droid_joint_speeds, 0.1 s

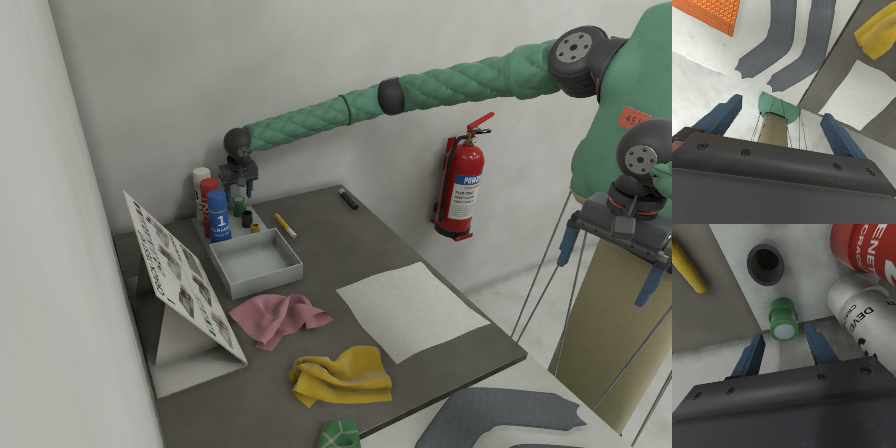R joints 38 63 -42 67 55 -81 91, 749 -840 77, -1 -26 -97, 100 -5 0, 56. L joints 80 54 -75 138 -89 99 -86, 519 167 384, 0 0 -100, 18 -98 0, 110. Torso joints 857. Base. Camera 1175 442 838, -44 -71 -55, -86 51 3

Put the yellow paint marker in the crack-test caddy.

[-0.14, 0.21, -0.04, 0.64, -0.24, -0.18, 0.48, 0.53, 0.00, 0.00, 0.00, 0.00, 0.00, 0.00, 0.00, 0.00, -0.001, 0.000, 0.000, 0.00]
